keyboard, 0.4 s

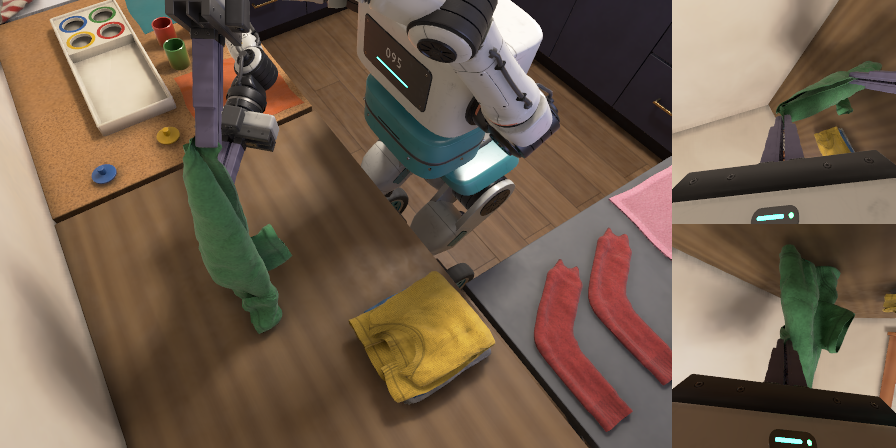R -203 607 403, -22 26 -94, 97 0 -23, 3. L -154 400 361, -4 64 -77, 3 77 64, 4. Base. Camera 808, -1 86 52, 100 1 0

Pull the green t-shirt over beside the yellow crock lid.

R> r2 w5 i1 x1 L> d2 e1 x3
